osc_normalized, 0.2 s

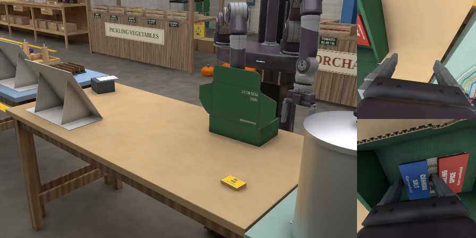R 353 79 24, 0 0 -100, -3 100 0, 76. L 362 366 122, 17 0 -99, 0 100 0, 94. Base. Camera 1668 922 662, -69 -62 -36, -67 74 0

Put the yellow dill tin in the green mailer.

[-0.002, 0.006, 0.157, -0.007, -0.011, 0.000, -0.62, 0.173, 0.109, -0.036, -0.001, 0.048, 0.000, -1.00, 0.000, 0.000, 0.000]
